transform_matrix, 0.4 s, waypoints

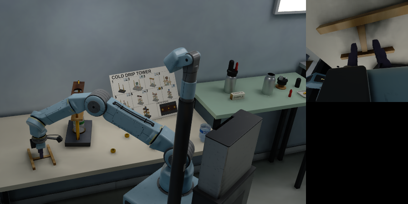R 659 286 31, 1 -1 -100, 91 -41 1, 34. Base. Camera -627 1089 1159, 54 -69 -49, -76 -64 6
matrix: 0.414 0.910 0.006 0.659 0.910 -0.414 -0.009 0.286 -0.006 0.010 -1.000 0.031; gripper: 0.034
base: 0.000 0.000 0.000

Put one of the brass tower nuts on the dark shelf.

matrix: 0.424 0.905 0.007 0.611 0.905 -0.424 -0.009 0.258 -0.005 0.011 -1.000 0.063; gripper: 0.042
